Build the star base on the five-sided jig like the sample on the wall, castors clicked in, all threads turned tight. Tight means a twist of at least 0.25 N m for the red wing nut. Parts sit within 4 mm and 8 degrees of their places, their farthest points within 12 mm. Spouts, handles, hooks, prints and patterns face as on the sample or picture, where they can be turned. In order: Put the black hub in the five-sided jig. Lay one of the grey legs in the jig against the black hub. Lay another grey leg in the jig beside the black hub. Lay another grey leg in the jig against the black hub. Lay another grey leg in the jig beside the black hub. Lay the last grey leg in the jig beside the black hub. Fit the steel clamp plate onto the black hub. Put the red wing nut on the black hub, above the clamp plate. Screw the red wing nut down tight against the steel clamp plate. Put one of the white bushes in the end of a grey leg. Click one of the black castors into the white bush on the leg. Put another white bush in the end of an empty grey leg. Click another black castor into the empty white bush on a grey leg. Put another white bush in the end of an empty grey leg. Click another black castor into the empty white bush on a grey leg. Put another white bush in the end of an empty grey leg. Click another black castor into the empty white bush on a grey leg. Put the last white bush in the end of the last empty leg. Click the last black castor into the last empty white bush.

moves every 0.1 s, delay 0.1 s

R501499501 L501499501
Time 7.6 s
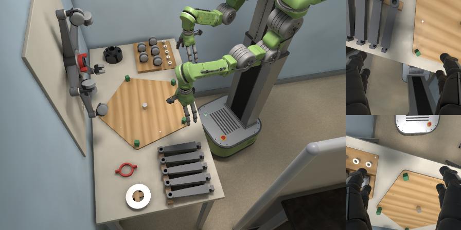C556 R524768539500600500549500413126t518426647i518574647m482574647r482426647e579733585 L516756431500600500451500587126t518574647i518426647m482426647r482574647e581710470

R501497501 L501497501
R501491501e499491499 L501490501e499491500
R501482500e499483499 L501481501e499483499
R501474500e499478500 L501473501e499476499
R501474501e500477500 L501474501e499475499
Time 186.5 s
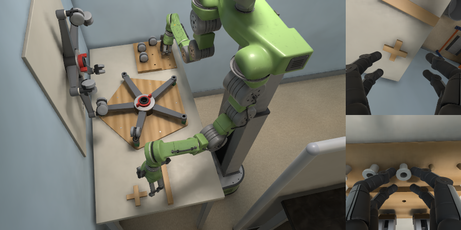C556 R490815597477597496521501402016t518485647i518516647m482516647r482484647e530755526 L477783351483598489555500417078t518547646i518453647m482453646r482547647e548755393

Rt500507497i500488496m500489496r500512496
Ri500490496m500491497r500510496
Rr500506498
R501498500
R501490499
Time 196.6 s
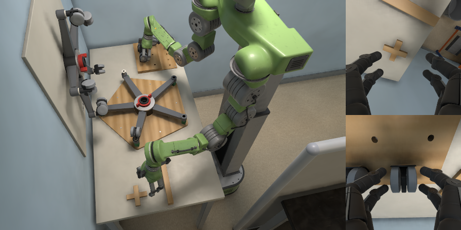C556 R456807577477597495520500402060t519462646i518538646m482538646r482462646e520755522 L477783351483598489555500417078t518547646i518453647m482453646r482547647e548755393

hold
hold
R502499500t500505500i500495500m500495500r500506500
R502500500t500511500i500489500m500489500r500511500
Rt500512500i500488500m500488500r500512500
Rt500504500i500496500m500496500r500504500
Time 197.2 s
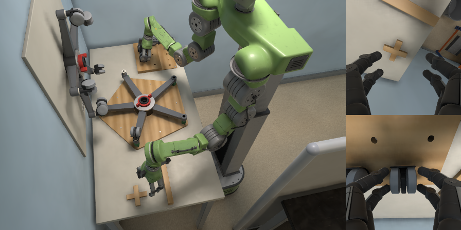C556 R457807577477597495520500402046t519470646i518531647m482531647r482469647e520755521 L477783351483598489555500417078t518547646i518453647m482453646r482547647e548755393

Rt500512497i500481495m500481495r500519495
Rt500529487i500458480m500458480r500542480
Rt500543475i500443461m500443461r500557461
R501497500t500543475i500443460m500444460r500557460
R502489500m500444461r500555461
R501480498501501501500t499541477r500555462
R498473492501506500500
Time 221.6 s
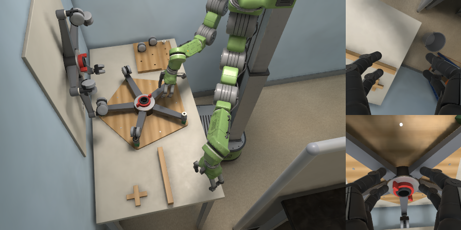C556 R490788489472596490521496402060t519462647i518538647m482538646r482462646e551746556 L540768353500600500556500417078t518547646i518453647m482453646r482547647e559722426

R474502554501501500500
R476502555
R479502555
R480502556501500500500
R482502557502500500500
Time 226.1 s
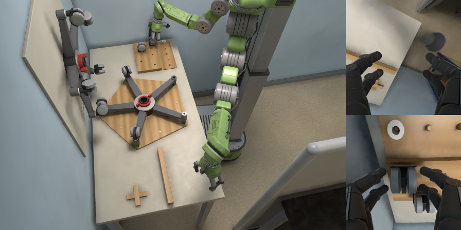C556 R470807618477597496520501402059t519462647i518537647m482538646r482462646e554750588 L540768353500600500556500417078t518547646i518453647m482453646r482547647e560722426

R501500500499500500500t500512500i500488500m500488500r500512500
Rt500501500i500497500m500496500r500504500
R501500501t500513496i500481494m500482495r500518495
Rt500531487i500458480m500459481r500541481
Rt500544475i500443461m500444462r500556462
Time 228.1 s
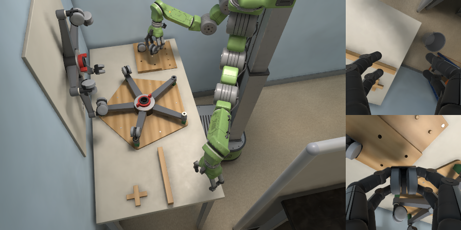C556 R475784566487598482583501445038t519474645i518528646m482527646r482474645e556747580 L540768353500600500556500417078t518547646i518453647m482453646r482547647e559722426

R512495443499474499500
R513495444499474499500
R514495444499474500500
R515495444499474500500
R516495444499474500500
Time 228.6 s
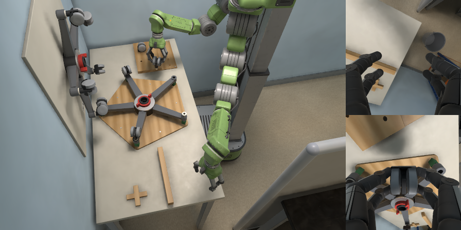C556 R482782537497598479599500487038t519474645i518528646m482527646r482474645e552745575 L540768353500600500556500417078t518547646i518453647m482453646r482547647e559722426

R517494444500474500500
R518494444500475500500
R519495444499475500500
R520495446499475500500
R521495447499475500500
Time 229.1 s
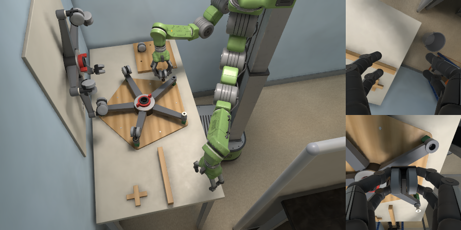C556 R490780511506598480596500527038t519474645i518528646m482527646r482474645e547742567 L540768353500600500556500417078t518547646i518453647m482453646r482547647e560722426

R522494446499475500500
R523495446499475500500
R524494446499475500500t499541477
R525494447499476500500
R525495448500476501500
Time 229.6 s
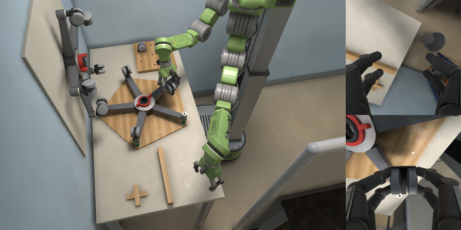C556 R503777480515598485573499568038t518474645i518528646m482527646r482474645e541735548 L540768353500600500556500417078t518547646i518453647m482453646r482547647e560722426

R526496449499476501500
R525497453499479500500
R521498461499482500500
R516499471499486500500
R511500482499491500500
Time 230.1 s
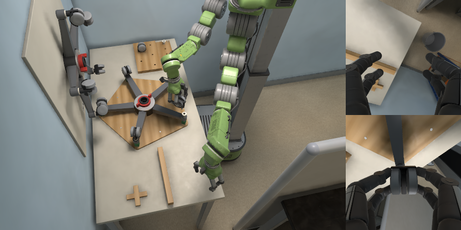C556 R513777459518598491547499588038t518474645i518528646m482527646r482474645e540727533 L540768353500600500556500417078t518547646i518453647m482453646r482547647e560722426

R505500492
R502499499499499501500
hold
hold
R501499501
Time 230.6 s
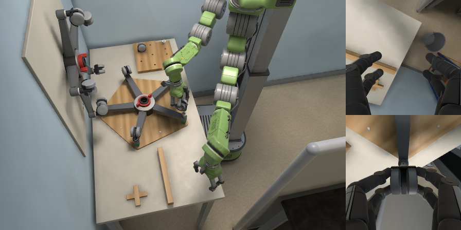C556 R515777456518598492542500591038t518474645i518528646m482527646r482474645e540725529 L540768353500600500556500417078t518547646i518453647m482453646r482547647e560722426

hold
R501503501500500499500
R500508501501499499500
R500512501501498499500
R500511500
R501511501
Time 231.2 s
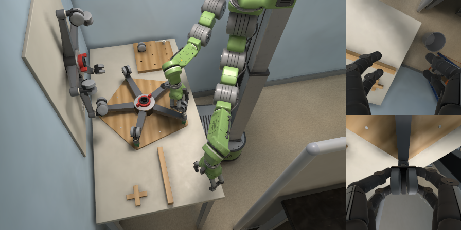C556 R515781456520598493540498592038t518474645i518528646m482527646r482474645e539724528 L540768353500600500556500417078t518547646i518453647m482453646r482547647e560722426

R501511501
R501513502
R501513502500500501500
R501513502
R502515502501500501500
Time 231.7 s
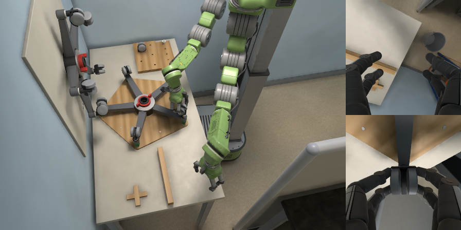C556 R514787455519598493540499592038t518474645i518528646m482528646r482474645e539726528 L540768353500600500556500417078t518547646i518453647m482453646r482547647e560722426

R502518502501501501500
R502521502
R502520502501500501500
R502515502
R503511502
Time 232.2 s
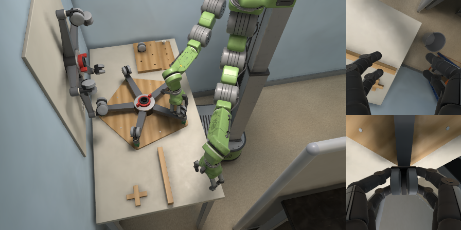C556 R514791455519598494540498591038t518474645i518528646m482528645r482474644e539726527 L540768353500600500556500417078t518547646i518453647m482453646r482547647e559722426

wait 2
R502514502
R502517502501500502500
R503521502501500503500
R503523503502500503500t500541476i500443461m500444463
R503523503
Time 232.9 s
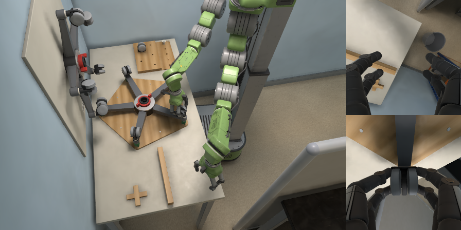C556 R514792455517598493540499592038t518475645i518528645m482528644r482475644e539725526 L540768354499600500556500417078t518547646i518453647m482453646r482547647e559722426

hold
Rm500444465r500552466
R503521503
R503512503500500499500
R503503504499500497500
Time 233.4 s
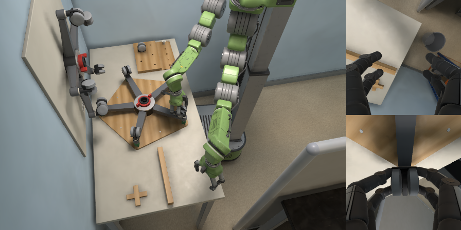C556 R514792455517598494540498592038t518476644i518529645m482529644r482476643e539725526 L541768354499600500556500417078t518547646i518453647m482453646r482547647e559722426

R504501506
R505501508499501499500
hold
hold
hold
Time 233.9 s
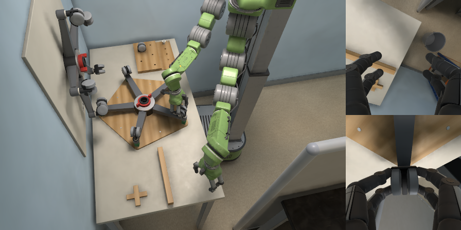C556 R514792456520598493540499592038t518475645i518528645m482529645r482475644e540727529 L540768352500600500556500417078t518547646i518453647m482453646r482547647e560722426

hold
hold
Rt500522491i500466486m500466487r500531487
R503503503t500499500i500499500m500499500r500501500
R503502503i500500501m500501500r500499500
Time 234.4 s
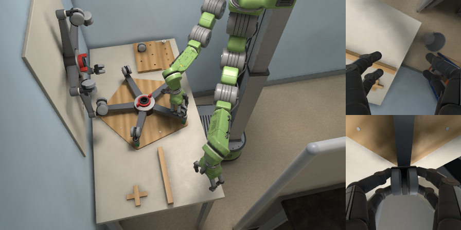C556 R515792457519598493539499592038t518475645i518528645m482529645r482475644e540727529 L540768353500600500556500417078t518547646i518453647m482453646r482547647e560722426

Rt500499500i500501500m500501500
Rt500499500i500501500m500501500r500500499
R502500503t500499500i500502500m500502500r500499500
R502491503t500498500i500504500m500503500r500498500
R500480503t500498500i500503500
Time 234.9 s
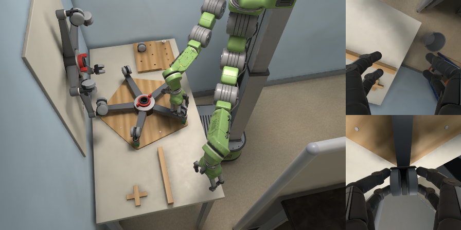C556 R515792457520598493540498591045t518470645i518531646m482532645r482472644e540728530 L540768353500600500556500417078t518547646i518453647m482453646r482547647e560722426

R497469506500502500500m500501500
R493466513500505500500t500499500m500499500r500497501
R484474527500511500500t500498501i500501500m500500501r500496501
R475488541500517499500t501497501m500501501r500496501
R470500550500521499500r500497501
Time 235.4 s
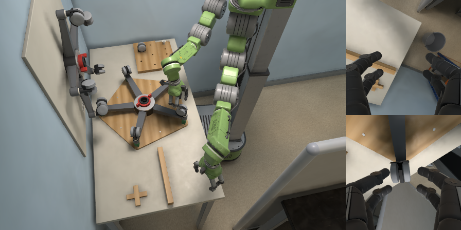C556 R512779462519598491547499588050t518468645i518534646m482533645r482469645e540728534 L540768353500600500556500417078t518547646i518453647m482453646r482547647e560722426

R470505551500521500500i500501501m500501501r500498501
R471508551501521500500t500499501
R473510551501522500500
R475510551501522500500
R477510552500522500500
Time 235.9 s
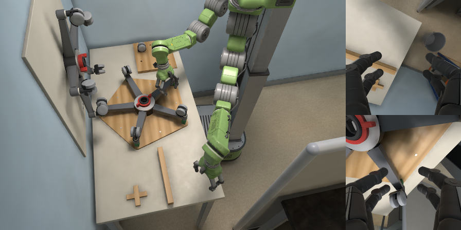C556 R495782490514598483579499561054t518465647i518535647m482535647r482465646e540738555 L540768353500600500556500417078t518547646i518453647m482453646r482547647e560722426

R478509553500522500500
R479510554500523500500
R480509555501523500500
R482510555501523500500
R484509555500524500500
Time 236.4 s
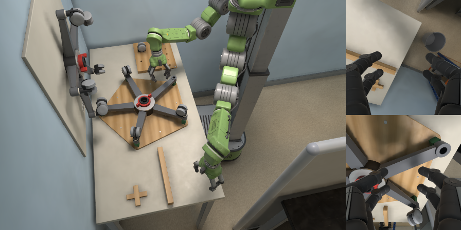C556 R485786514508597479596499529054t518465647i518535647m482535647r482465646e544743566 L540768353500600500556500417078t518547646i518453647m482453646r482547647e560722426

R486510555500524500500
R488510556501524500500
R490510556501523500500
R492509556500524501500
R494510557500524501500
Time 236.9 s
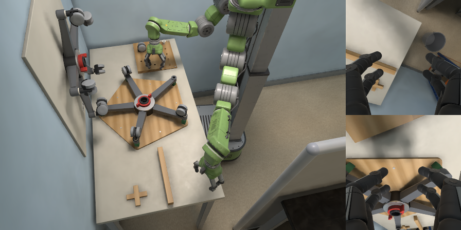C556 R477791542499597477599498487054t518465647i518535647m482535647r482465646e550746576 L540768353500600500556500417078t518547646i518453647m482453646r482547647e560722426

R496510557501525500500
R498509557501524500500
R500510557501524500500
R502510557501524501500
R503509557501525501500
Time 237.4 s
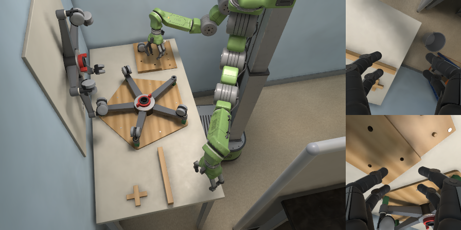C556 R475796571489597479585498447054t518465647i518535647m482535647r482465646e557749581 L540768353500600500556500417078t518547646i518453647m482453646r482547647e560722426

R506510557501525500500
R508510556501524500500
R510510557501524500500
R512509556501524500500
R512509554501523501500
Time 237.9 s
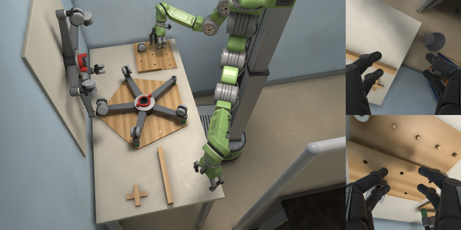C556 R477801599481597486554499416054t518465647i518535647m482535647r482465646e561750583 L540768353500600500556500417078t518547646i518453647m482453646r482547647e560722426

R513509549501521501500
R512507542501518500500
R509505530501512500500
R506503520501508500500
R504502510
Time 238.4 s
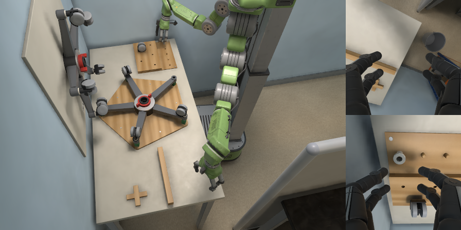C556 R483805622477597494523499403054t518465647i518535647m482535647r482465646e562751585 L540768353500600500556500417078t518547646i518453647m482453646r482547647e559722426

R502500505
hold
hold
R501507498t500503500i500497500m500497500r500502500
R501514497500501500500t500505500i500495500m500495500r500508500
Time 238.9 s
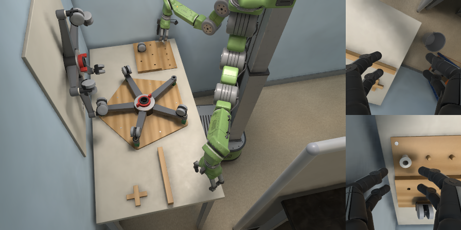C556 R484805625477597495520500402054t518465647i518535647m482535647r482465646e562751585 L540768353500600500556500417078t518547646i518453647m482453646r482547647e559722426

R502519497t500506500i500495500m500495500r500505501
R501519499t500506500i500494500m500495500r500505500
R501516500t500505500i500494500m500495500r500505500
R501511501t500501500i500498500m500499500r500502500
R501506501t500509497i500487496m500487496r500514496
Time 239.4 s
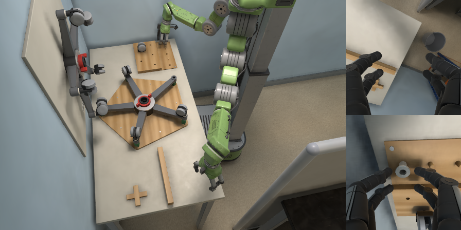C556 R484814623477597496519500402037t518474647i518527647m482528647r482473647e563752584 L540768353500600500556500417078t518547646i518453647m482453646r482547647e559722426

Rt500501500i500498500m500498500r500501500
Rt500506498i500492498m500492498r500507498
Rt500497502i500504502m500503502r500495502
Rt500501501i500499501m500500501r500500501
R501500501500499500500t500506501i500495501m500495501r500505501
R502500501t500512500i500489500m500489500r500511500
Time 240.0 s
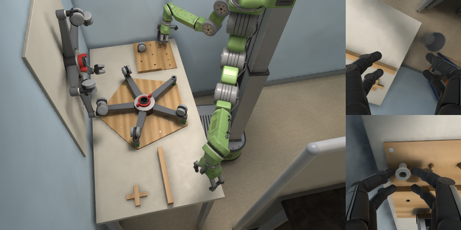C556 R484815623477597496519500402029t518477647i518522646m482523646r482478646e563752584 L540768353500600500556500417078t518547646i518453647m482453646r482547647e559722426

Rt500502499i500498499m500498499r500502499
Rt500505498i500492497m500493498r500507498
Rt500501500i500499500m500497501r500503501
Rt500499501i500502501m500497501r500502501
Rm500497501r500502501
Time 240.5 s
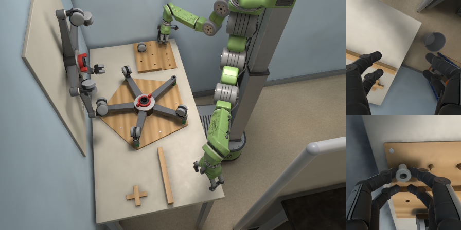C556 R484815623477597495520500402013t518485646i518514646m482514646r482487646e563752584 L540768353500600500556500417078t518547646i518453647m482453646r482547647e559722426

Rt500503498i500495498m500497498r500503498
Rt500509497i500488496m500492496r500509496
R501498501t500511496i500485495m500489495r500512495
R501491501r500509496
R500483499t500508497r500506498
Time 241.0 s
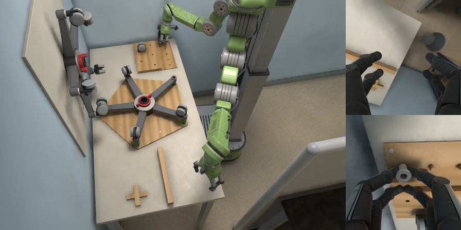C556 R484815623477597495520500402011t518487646i518513646m482506644r482494644e563752584 L540768353500600500556500417078t518547646i518453647m482453646r482547647e559722426

R495480486499500501500
R490483470
R486487458
R485489451498500500500
R488490449498500501500
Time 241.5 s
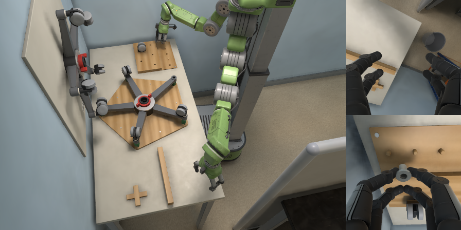C556 R480807613476597495520500402011t518487646i518513646m482506644r482494644e564751582 L540768353500600500556500417078t518547646i518453647m482453646r482547647e559722426

R490491448
R494491448498500501500
R497491447
R501490447498499501500
R504490447498499501500
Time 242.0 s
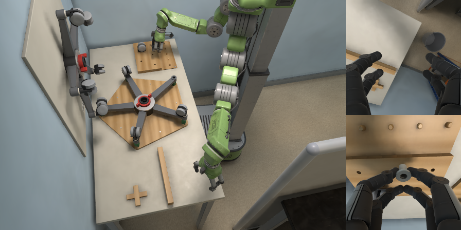C556 R476802586476597494520499402011t518487646i518513646m482506644r482494644e567751581 L540768353500600500556500417078t518547646i518453647m482453646r482547647e559722426

R509491448498500501500
R512491449498500501500
R517491449498500501500
R520491451
R524491453498499500500
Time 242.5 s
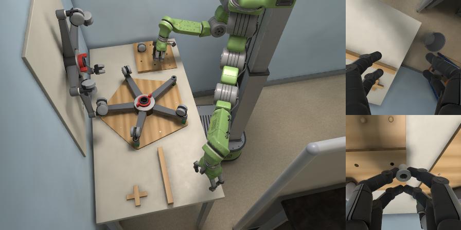C556 R481797556474596493520498402011t518487646i518513646m482506644r482494644e571751582 L540768353500600500556500417078t518547646i518453647m482453646r482547647e559722426

R527491454497499501500
R530492455
R532495458
R530498464498500500500
R526503472
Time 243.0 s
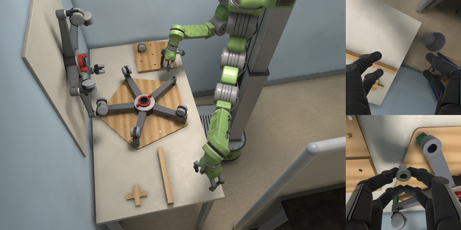C556 R495793533472596491520496402011t518487646i518513646m482506644r482494644e573751584 L540768353500600500556500417078t518547646i518453647m482453646r482547647e559722426

R520505481
R514505488
R507503495
hold
hold
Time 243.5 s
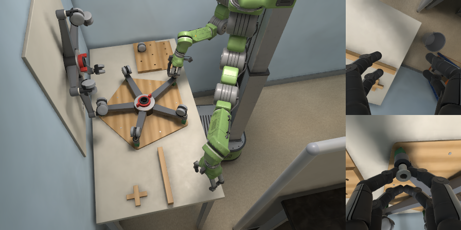C556 R502795525472596490520495402011t518487646i518513646m482506644r482494644e573751585 L540768353500600500556500417078t518547646i518453647m482453646r482547647e559722426

R500501501499500499500
R499502501499500498500
R499502501499500497500
hold
hold
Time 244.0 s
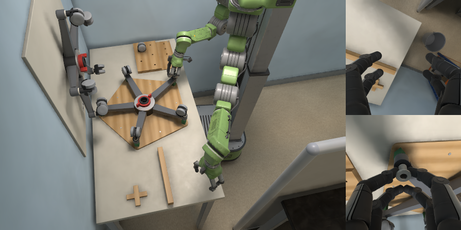C556 R502796525475596488520493402011t518487646i518513646m482506644r482494644e572751585 L540768353500600500556500417078t518547646i518453647m482453646r482547647e559722426

R500499501
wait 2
R501500501
R501501501
R501504501
R500505501
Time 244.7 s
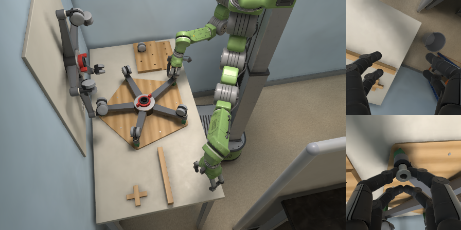C556 R502797525476596488520493402011t518487646i518513646m482506644r482494644e572751584 L540768353500600500556500417078t518547646i518453647m482453646r482547647e559722426

hold
hold
hold
R502499501
R502496501500500501500
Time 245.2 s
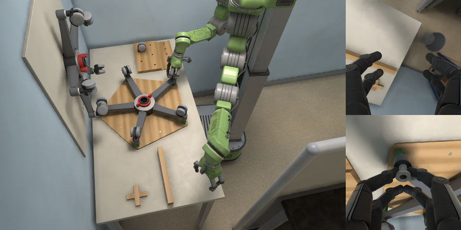C556 R502797525476596488520493402010t518487646i518513646m482506644r482494644e572751584 L540768353500600500556500417078t518547646i518453647m482453646r482547647e559722426

R502496501501500504500
R502497501502500507500
R502499501501500506500
hold
hold
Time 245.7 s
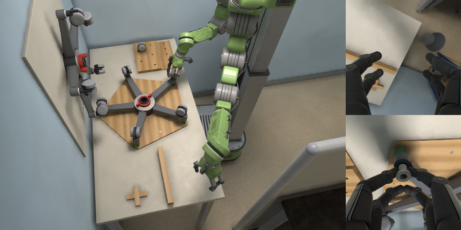C556 R502796525469594490520496402010t518487646i518513646m482506644r482494644e574751586 L540768353500600500556500417078t518547646i518453647m482453646r482547647e559722426

hold
R500499501500500498500
R500499501499500496500
hold
R500500502500500498500
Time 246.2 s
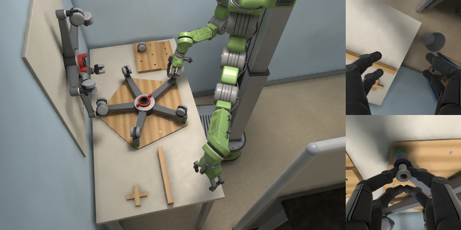C556 R502796525472595489520495402010t518487646i518513646m482506644r482494644e573751586 L540768353500600500556500417078t518547646i518453647m482453646r482547647e559722426

hold
hold
hold
R501500500
R501501500
R501503501
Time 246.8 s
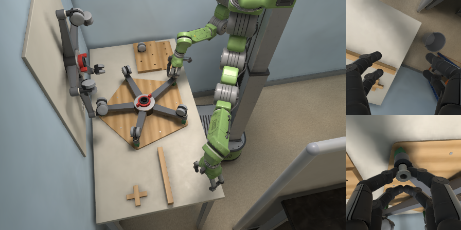C556 R502796525473596489520495402010t518487646i518513646m482506644r482494644e573751585 L540768353500600500556500417078t518547646i518453647m482453646r482547647e559722426

R501504501
R501503501
hold
hold
R501501501t500504499i500494498m500497499r500503499
